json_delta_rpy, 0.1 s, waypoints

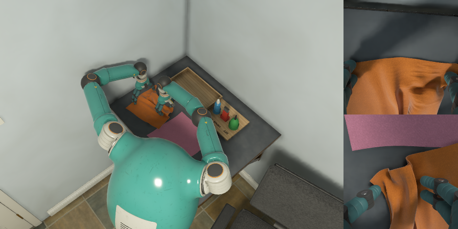R 482 191 31, -1 0 -100, -90 43 1, 57, tips 0 -38 146, 12 36 147, -12 37 147. L 530 358 16, 0 0 -100, 91 -42 0, 126, tips 0 74 145, 12 -73 147, -12 -73 146. Base. Camera -445 -296 1550, 50 24 -83, 41 -91 -2

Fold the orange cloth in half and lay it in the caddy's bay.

{"right": {"position": {"x": 0.2, "y": -0.1, "z": -15.4}, "index": {"index_x": 0.0, "index_y": 0.4, "index_z": 0.0}, "middle": {"middle_x": 0.0, "middle_y": -0.2, "middle_z": 0.0}}, "left": {"position": {"x": 0.1, "y": -0.1, "z": -2.0}, "rotation": {"roll": -0.2, "pitch": -0.5, "yaw": 0.0}, "thumb": {"thumb_x": 0.0, "thumb_y": 0.0, "thumb_z": 1.0}, "index": {"index_x": 0.0, "index_y": 3.0, "index_z": 0.0}, "middle": {"middle_x": 0.0, "middle_y": -0.3, "middle_z": -0.4}}, "base": {"forward": -0.5, "left": 0.0, "turn_left": 0.0}}
